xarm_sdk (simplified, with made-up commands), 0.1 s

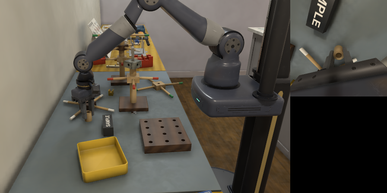R 625 62 829, 0 0 -100, 64 77 1, 28. Base. Camera 462 1009 1323, -7 -91 -40, -100 7 1
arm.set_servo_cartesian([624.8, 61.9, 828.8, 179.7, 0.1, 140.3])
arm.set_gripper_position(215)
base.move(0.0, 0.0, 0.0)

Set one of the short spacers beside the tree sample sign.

arm.set_servo_cartesian([624.7, 61.6, 826.3, 179.7, 0.1, 140.2])
arm.set_gripper_position(0)
base.move(-0.1, -0.1, 0.0)
